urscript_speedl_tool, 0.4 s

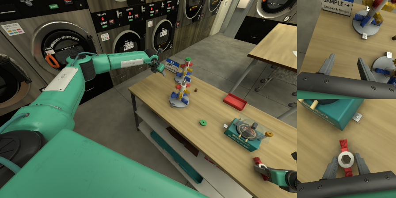R 550 631 107, 2 89 46, 100 0 -6, 44. L 92 508 715, 39 83 39, 72 0 -70, 58. Base. Camera 651, 0 75 66, 100 0 0

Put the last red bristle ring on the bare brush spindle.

speedl(in_tool([-0.001, 0.000, 0.000, 0.00, 0.00, 0.00]), a=5) # right
rq_move(254) # right
speedl(in_tool([0.000, 0.000, 0.000, 0.00, 0.00, 0.00]), a=5) # left
rq_move(121) # left
set_base([0.000, 0.000, 0.000])
